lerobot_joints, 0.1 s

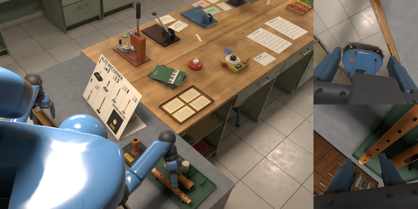R joints 45 12 92 -26 -113 39, 295 -559 116, -39 -17 -90, 92 -7 -39, 52. L joints -16 41 68 0 -110 16, 636 54 219, 0 0 -100, 0 -100 0, 94. Torso joints 755. Base. Camera -480 -320 1409, 70 -12 -71, -10 -99 6
{"right_j1.pos": 45.2, "right_j2.pos": 12.3, "right_j3.pos": 92.5, "right_j4.pos": -25.6, "right_j5.pos": -112.5, "right_j6.pos": 38.5, "right_grip.pos": 55, "left_j1.pos": -16.2, "left_j2.pos": 41.2, "left_j3.pos": 68.4, "left_j4.pos": 0.0, "left_j5.pos": -109.6, "left_j6.pos": 16.2, "left_grip.pos": 100, "t1.pos": 755.3, "forward.pos": 0.0, "left.pos": 0.0, "turn_left.pos": 0.0}

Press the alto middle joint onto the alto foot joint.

{"right_j1.pos": 49.0, "right_j2.pos": 12.5, "right_j3.pos": 93.4, "right_j4.pos": -19.4, "right_j5.pos": -112.3, "right_j6.pos": 44.0, "right_grip.pos": 55, "left_j1.pos": -16.2, "left_j2.pos": 41.3, "left_j3.pos": 68.3, "left_j4.pos": 0.0, "left_j5.pos": -109.6, "left_j6.pos": 16.2, "left_grip.pos": 100, "t1.pos": 755.3, "forward.pos": 0.1, "left.pos": 0.1, "turn_left.pos": 0.0}
